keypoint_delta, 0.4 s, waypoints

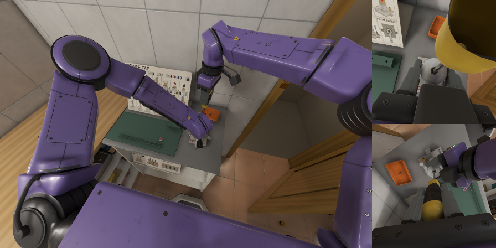R 83 354 380, -1 100 0, -54 0 -84, 30. L 80 510 380, 17 74 65, 97 0 -26, 47. Base. Head 14 54. Camera 660, 0 81 58, 100 0 0

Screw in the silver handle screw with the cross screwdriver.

R499494502484501497520501502 L500500500490500503510500498 B500500500 E499500
